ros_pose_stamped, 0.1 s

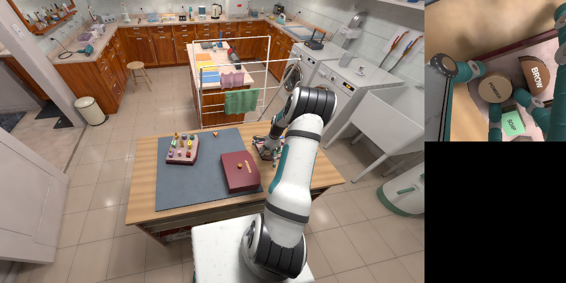R 550 -281 35, 0 0 -100, 30 -96 0, 50, tips 0 -33 146, 96 -31 142, 19 26 146, -20 27 146, -97 -31 141. Base. Camera 19 170 839, 64 -12 -76, -19 -98 0
pose: {position: {x: 0.5503, y: -0.2808, z: 0.0346}, orientation: {x: -0.989, y: -0.149, z: 0.002, w: 0.001}}
gripper: {position: 0.0497}
thumb: {thumb_x: 0.0000, thumb_y: -0.0326, thumb_z: 0.1464}
index: {index_x: 0.0960, index_y: -0.0315, index_z: 0.1416}
middle: {middle_x: 0.0191, middle_y: 0.0265, middle_z: 0.1462}
ring: {ring_x: -0.0196, ring_y: 0.0268, ring_z: 0.1464}
little: {little_x: -0.0966, little_y: -0.0310, little_z: 0.1413}
base: {forward: 0.0000, left: 0.0000, turn_left: 0.000}

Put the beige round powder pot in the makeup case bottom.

pose: {position: {x: 0.5503, y: -0.2808, z: 0.0360}, orientation: {x: -0.989, y: -0.149, z: 0.002, w: 0.001}}
gripper: {position: 0.0533}
thumb: {thumb_x: 0.0000, thumb_y: -0.0333, thumb_z: 0.1464}
index: {index_x: 0.1091, index_y: -0.0355, index_z: 0.1320}
middle: {middle_x: 0.0206, middle_y: 0.0290, middle_z: 0.1464}
ring: {ring_x: -0.0206, ring_y: 0.0280, ring_z: 0.1465}
little: {little_x: -0.1097, little_y: -0.0356, little_z: 0.1317}
base: {forward: 0.0000, left: 0.0002, turn_left: 0.000}
